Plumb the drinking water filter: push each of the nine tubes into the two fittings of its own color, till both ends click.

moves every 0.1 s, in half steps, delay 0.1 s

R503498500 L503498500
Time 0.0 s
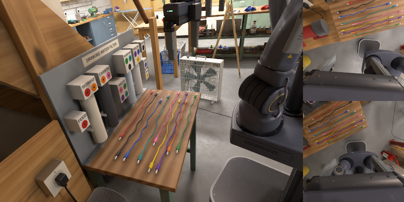C531 R560529455500600500565500576110e628503476 L517542382500600500565500576110e593501374

B501502505
R503500500 B503506518
B505512535
B506518550
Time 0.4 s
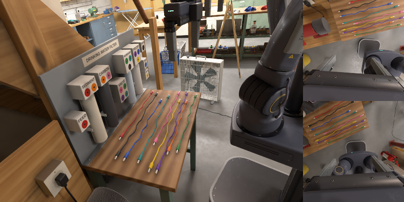C531 R557529452500600500562500578110e625503475 L517542378500600500562500578110e592501373

B508522560
B508523565
B508523566
B508521560
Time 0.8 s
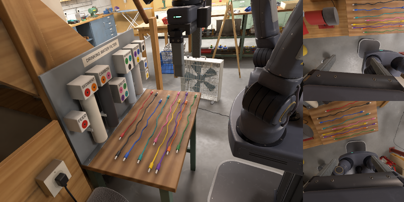C531 R542530433500600500547500589110e606503470 L516542353500600500547500588110e592501363

B507517550
B505512536
R505498504 B502507519
hold
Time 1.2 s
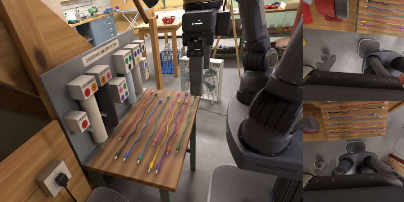C531 R533529418500600500534499594110e591503462 L518542335500600500535500594110e592501354

hold
hold
hold
hold
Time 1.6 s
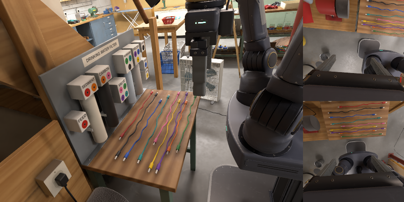C531 R534529418500600500534500594110e590503462 L519542335500600500534500594110e593501354

hold
R502500501500500500460 L500498500500500500460
R502510501498500503460 L485500497501500498460
R503522500496500505460 L465502494504502495460
R500538500497502508460 L440508491504502491500
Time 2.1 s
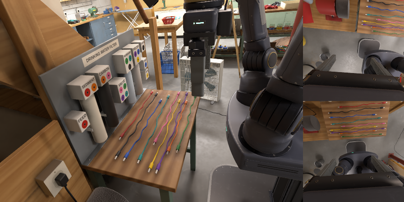C531 R534530418499600500534501594104e591502462 L517542335500600500534499594110e591501352

R499550502496504509460 L419514489505500489500
R496554509497508510460 L410530495509496491500
R496554516499512509460 L409544503509492494500
R496548526503516507460 L418558515509488494500
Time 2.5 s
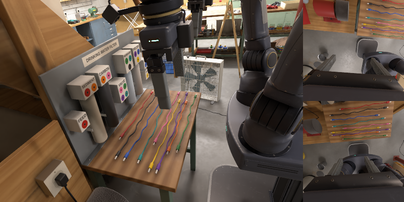C531 R533540419493600497537505593060e596502467 L501546333508600505534493594110e573502336

R495544534506520505500 L426570523510484497460
R493540537510522503500 L435578529510482500460
R494538540512524501500 L441582534509480501460
R494536543513526499500 L447584536508478503462
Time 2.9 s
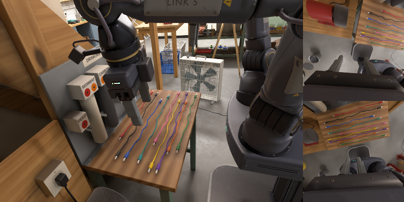C531 R531550425490599503549503587020e600502469 L484560337510599513523485596058e556510323

R496536544513526499500 L452586539508476503500
R495538545513526499500 L458588541505474504500e461528482
R493542547513528499500 L461590544505472504500e461528482
R492548549513530499500 L466590544504470505500
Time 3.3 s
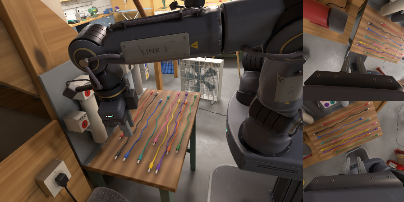C531 R529559434492599514565495576020e599502470 L473579345507598520506480598020e546516319

R494552550514530501500 L469588547502470504500
R494558553513530502500 L472588549498468503500
R493564551512530504500 L477588550495466504500
R493572554514532505500 L484586550494464505500
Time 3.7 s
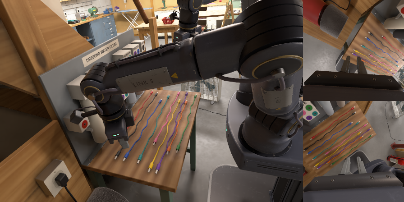C531 R527570444496597525580488558020e596502469 L465599355500598521484479596020e537521318

R495574551514532505500 L491578547492464504500
R495576548513530507500 L496570544489464505500
R494578550513530507500 L500566542487464505500e461514534
R495576548513528507500 L503558537484466506500
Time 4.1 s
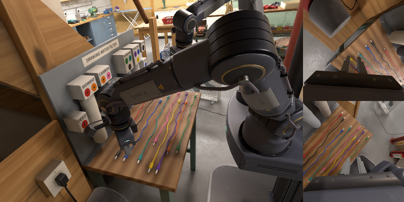C531 R525587455500594535592486537020e591503467 L462617365493599514459484590020e528524323

R497574545511526508500 L509552531484466506500
R497574545510526507500 L515544528483468507500
R497572545510528507500 L517540524481468509500
R497568542510526507500 L516532519481468509500
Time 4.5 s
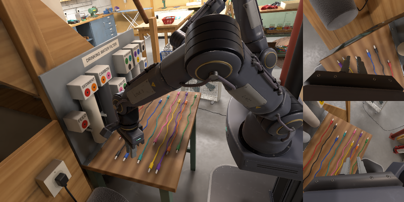C531 R524604466504590543598488515020e581506464 L464629373487599499439493579020e521526333

R497566542510526507500 L521530515479468509500
R498562540511524505500 L525522510479472509500
R498562540511524505500 L527518507477472511500
R498560538508524506500 L528516503476472512500
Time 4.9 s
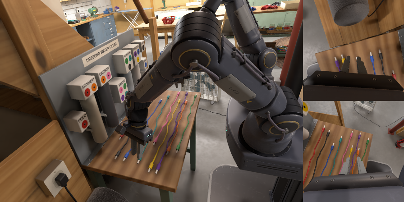C531 R523618475509587549600492495020e570511461 L468636376483597481423499564020e518525346

R499558536508524506500 L529512501476474512500e486508554
R500558537509524504500 L533512499476474512500
R500556534509520504500 L531510495476476512500
R499548529506518505500 L526508494480480510500
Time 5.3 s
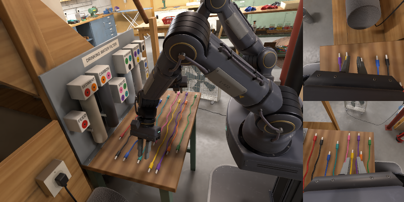C531 R522631483516584552597496476020e558518458 L474640376480590461412501547020e515527358

R502542524505516504500 L522508496483484510500
R501532516503510502500 L517508497488488506500
R503524510502506501500e481522506 L514508498492492504500
R500512503
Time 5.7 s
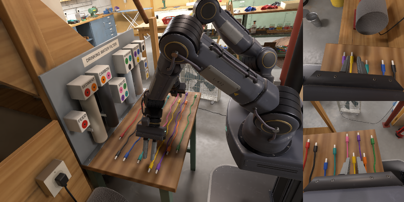C531 R522641488520582554594500465020e551525456 L478642375480583448407500536020e513529367

L503502500
hold
hold
hold
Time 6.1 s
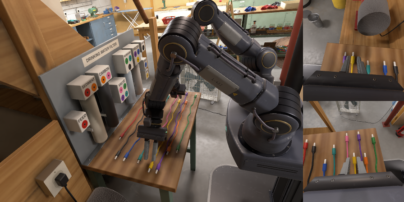C531 R522643488520582553594500465020e550527457 L479643375480582446406500535020e513530369

hold
R503498500
L504498501
R503496500
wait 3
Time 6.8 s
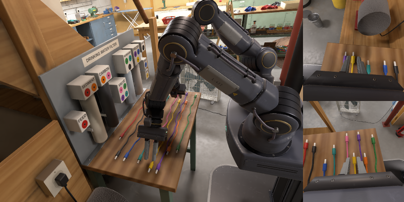C531 R522642488520582553594500465020e550526457 L479643375480582446406500535020e513530369

R503510500 L503514502
R504518501 L503530502
R503522502 L504524501
R503522502503500500500 L503508500
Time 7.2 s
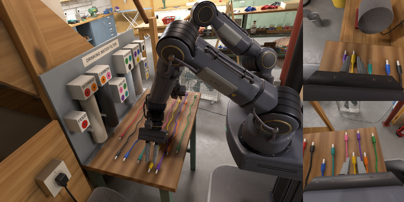C531 R522645489520582553593500465020e549528457 L479647376480582446406500535020e512532370

R502524501 L503510500
R500524500 L501518498
R500520500 L500520500
R503516500 L502516501
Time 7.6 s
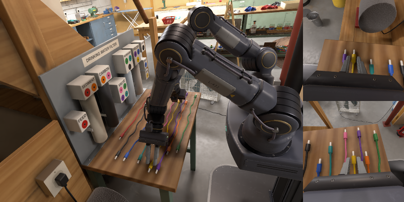C531 R522650489521581554593500464020e545532455 L479650375480582446406500535020e510534371

hold
hold
R503502500499500502480 L502500501501500498480
hold
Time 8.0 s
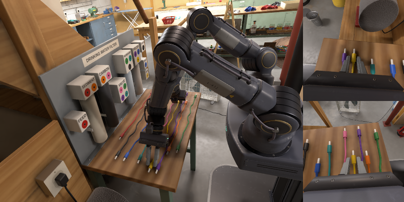C531 R522651489521581554594500465020e544533455 L479651375480582446406500535020e510535372

hold
hold
hold
hold
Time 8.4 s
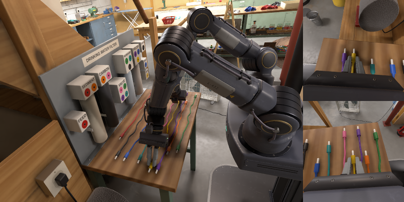C531 R523651488521581554593500464012e544533455 L479651376480582446406500535012e509535372

R499500502 L503496500
R498484503 L500480503500502500500
R497464508499496502500 L499460512500506500500
R494444523494484501500 L500444537503516502500
R486438537492474501500 L499438563505526504500e528466498
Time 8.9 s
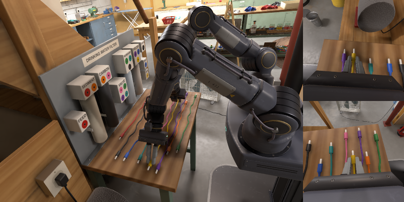C531 R522648489520582554594500465012e547530456 L479647377480582447407500537012e511533371

R483440547489468505500 L496434584506532505500e528468503
R479444549489464505500 L495440590506536505500e527472507
R481448548489464505500 L495444590506536505500e526476509
R482450546489464505500 L495444593508536506500e523480509
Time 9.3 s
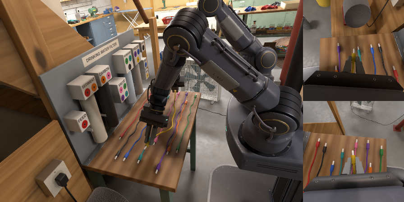C531 R518635499505586551599501488012e558520466 L478634393466584457418496557012e518525371

R482452546489464505500 L496444595509536504500
R483452544491462506500 L496444598508538503500
R484456540491462506500 L498446599508536503500
R484458536491464506500 L498446602508536503500
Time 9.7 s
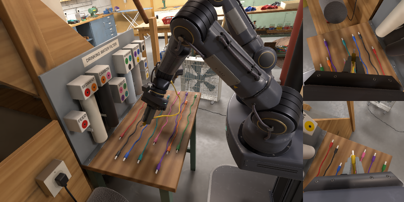C531 R514625508489590543599504515012e571513477 L477622413454584473436490576012e523521373

R485464531491464506500 L500448603509536501500
R486466529490462507500 L503448606509536501500
R486472527491464509500 L507450603509536501500e498506516
R484476526491464509500 L509452605509536501500e494510518
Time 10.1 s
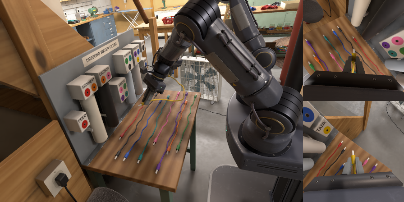C531 R510617516475592531591511541012e583512487 L477611436448585491459484590012e525520377

R482484522493464510500 L510454606509536501500e495512524
R480490520493464513500 L513454608508536503500e498514530
R481500516495464514500 L516456608509534504500e498516533
R479506515498464516500 L521456608510534503500e497518535
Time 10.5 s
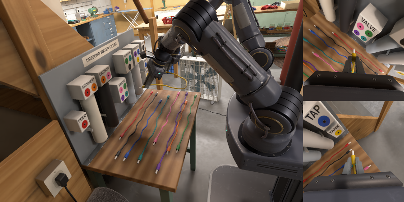C531 R506614521462591518576520562012e590514495 L479601459447584510484479596012e524522382

R478514514500466517500 L521458608512536504500e496520536
R475516511500468520500 L520460606511536505500e496522539
R472520512500468520500 L519462604511534505500e496528544
R469520512502470518500 L514462604509532504500
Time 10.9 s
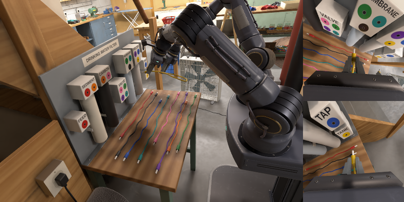C531 R501617524447585505555529578012e594521507 L483592483450581529510472595012e524527390

R466518513503476517500 L505468590509526504500
R465514512502482514500 L496474571508522503500
R470508508501488508500 L487484545506514502500
R477504505 L482492524503506502500
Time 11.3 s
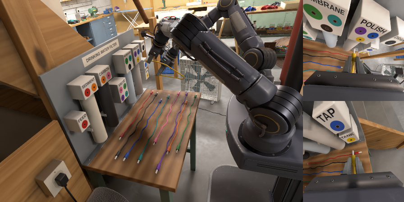C531 R494621528437578496536534587012e596533518 L484586503455578544530467590012e523534400

R487500501 L490496507502502501500
R496498499
L502498497
hold
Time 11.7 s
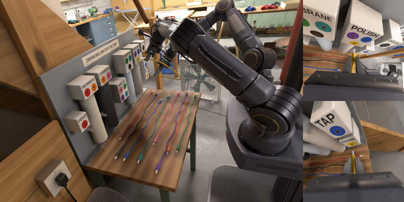C531 R490622529436577494533534588012e594536520 L482585506456577546533466588012e523536402

hold
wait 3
R501496496 L502498494
R501496496500498500500
hold
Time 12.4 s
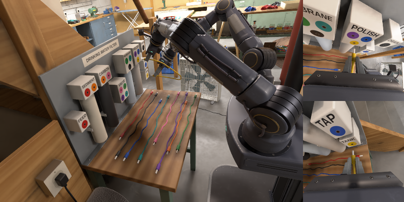C531 R490622529436577494533534588012e594536520 L482585506456577546533466588012e523536402

L500498497
hold
R498498499 L500498497
R488498503 L490498500
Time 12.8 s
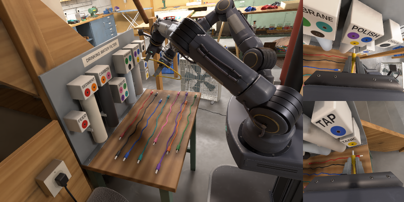C531 R490622529437577494533534588012e594536520 L482585506456577546533466588012e523536402

R478498506 L480500503
R478498506 L479500505
R484496506 L485498504
R488498503 L489498502
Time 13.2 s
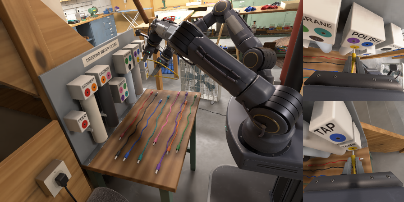C531 R486622530437577494533534588012e591538521 L478585507456577546533466588012e522538404

R489498502 L489498502
R486498502500502503500 L486498502
R483496503 L482498502500498503500
R478496506502502504500 L473498500502496504500
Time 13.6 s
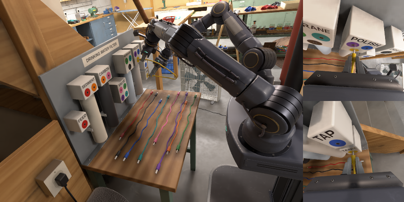C531 R483622531436577494533535588012e589539521 L476585508457577546533466588012e522541405

R471494509504502505500 L462498502504496505500
R470494511503502507500 L456498503503496507500
R467494511504502508500 L453498503
R466494513 L452500505
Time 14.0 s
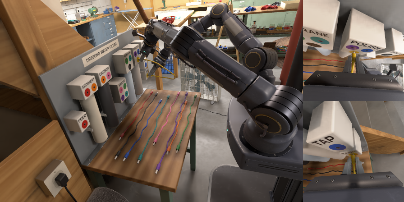C531 R481622532436576494533535588012e586541521 L474585509456578545532467588012e522543408

R470494511 L450502504506496509500
hold
R473492510 L460500501
R483494507503502507500 L474498499501496506500
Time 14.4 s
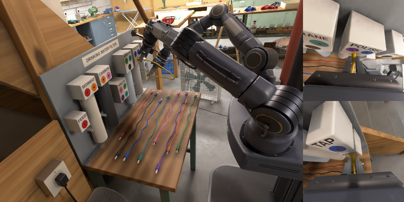C531 R480622532436577494533534588012e585542521 L473585510456577546533466588012e522545409

R493494503500502503500 L488498496502498504500
R500496500 L496498495500498503500
R502496497500500500500 L503496492
R502496497 L503496492500498500500
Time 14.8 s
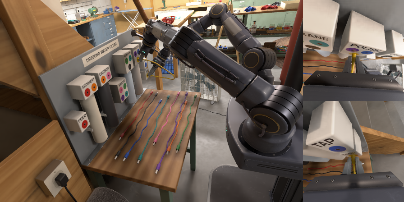C531 R480622532436577494533534588012e586541521 L473585510456577546533466588012e522543408

R502496497 L503496492500500500500
hold
hold
hold
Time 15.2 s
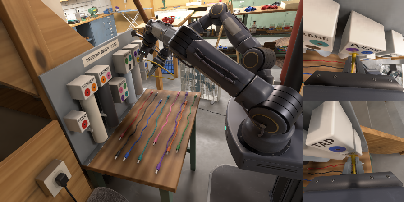C531 R480622532436577494533534588012e586540521 L473585510456577546533466588012e522542407

L504496495 B500500500
L504496495500500500500
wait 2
L502498497
hold
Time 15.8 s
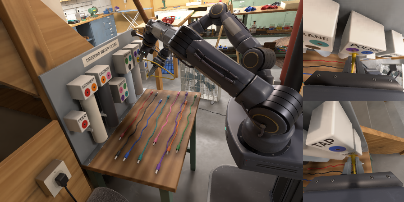C531 R480622532436577494533534588012e586540521 L473585510456577546533466588012e522542407

hold
hold
R504496495500500500510 L502498497500500500510
R504496495500500500508 L502498497500500500508
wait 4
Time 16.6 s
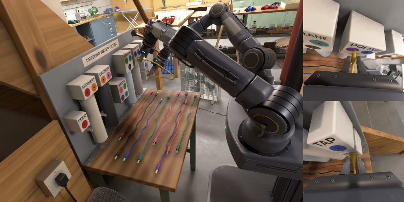C531 R481621532436577494533534588020e586540521 L473585510456577546533466588020e522542407

hold
R507488500 L507488490
R520474502 L515474479
R535462503500504500500 L518464464500496500500
R545458503501510496500 L518466454497490500500
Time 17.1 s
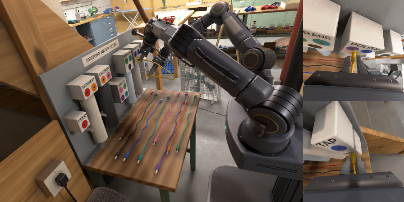C531 R482619533436577494533534588020e589538521 L474583508456577546533466588020e522540405

R549466501503518492500 L512484442496484499500
R554480500504526491500 L507504431494478498500
R557490496505530489500 L500520424494472495500
R560494492505534486500 L498532420494470495500
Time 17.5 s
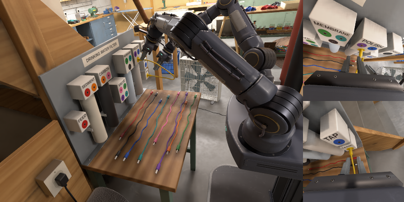C531 R493613533440580503545531584020e594527513 L477580496452578539523468592020e524531397

R562500486505534486500 L497540419492468497500e500482473
R562502478505534486500 L496542416491468496500
R567504469503536485500 L496548413491466496500
R569506459503536485500 L492552408491464496500
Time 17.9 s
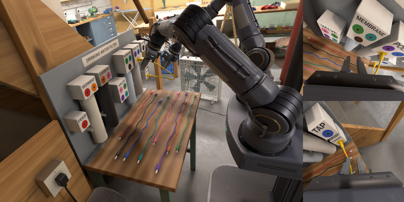C531 R506613531450585520567523571020e593515499 L476588480447582523500473596020e524526391

R572508451503534485500e502472442 L492554408490464493500
R570510444502534487500 L491554407490466493500
R564514435501534488500 L492558405490466493500
R556516429503532490500 L489558406490464493500
